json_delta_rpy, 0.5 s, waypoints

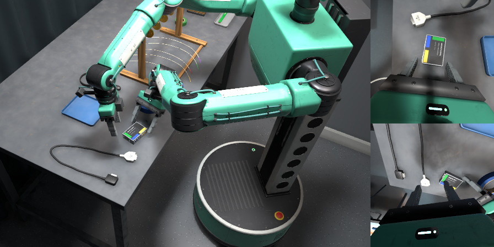R 679 85 118, -14 14 -98, -22 -97 -10, 59. L 578 13 28, 44 40 -80, 67 -74 0, 76. Camera 683 939 1115, -19 -63 -75, -98 19 8

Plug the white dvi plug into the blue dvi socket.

{"right": {"position": {"x": -0.1, "y": 0.2, "z": 0.1}}, "left": {"position": {"x": 5.1, "y": 4.5, "z": -8.4}, "rotation": {"roll": 0.0, "pitch": -0.1, "yaw": -0.2}}}
